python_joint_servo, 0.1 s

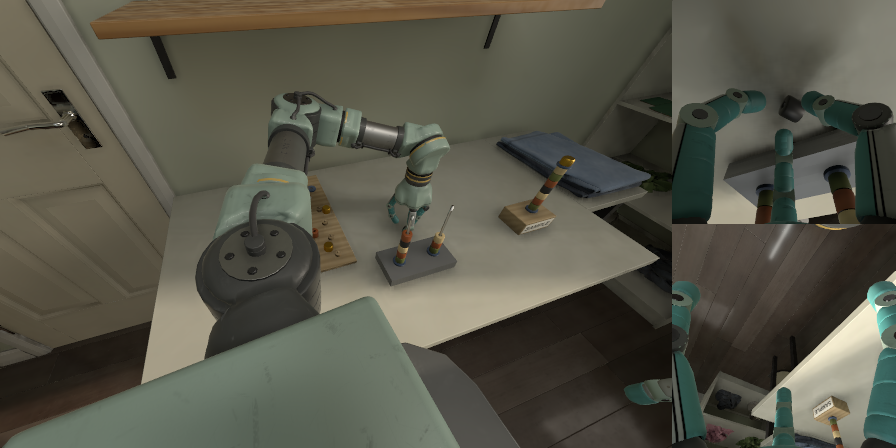R joints 117 18 -103 100 -96 98 138, 451 -34 227, 0 0 -100, 0 100 0, 142, tips 0 -82 147, 71 41 147, -71 41 147. L joints 88 74 -100 101 -121 94 0, 426 465 34, 0 0 -100, 100 2 0, 36, tips 0 26 147, 23 -13 147, -23 -13 146. Torso joints 253. Base. Head 67 46. Camera 56 77 550, 26 64 -72, 92 -38 0
right.servo_j([2.036, 0.313, -1.794, 1.754, -1.673, 1.716, 2.407])
right.gripper.move(0.142)
right.move_thumb(0.000, -0.082, 0.147)
right.move_index(0.071, 0.041, 0.147)
right.move_middle(-0.071, 0.041, 0.147)
left.servo_j([1.540, 1.299, -1.745, 1.763, -2.111, 1.638, -0.005])
left.gripper.move(0.036)
left.move_thumb(0.000, 0.026, 0.147)
left.move_index(0.023, -0.013, 0.147)
left.move_middle(-0.023, -0.013, 0.146)
torso.move(0.253)
base.move(0.000, 0.000, 0.000)
head.move(1.177, 0.799)

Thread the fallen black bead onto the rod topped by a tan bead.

left.servo_j([1.505, 1.292, -1.753, 1.752, -2.105, 1.586, 0.009])
head.move(1.175, 0.799)
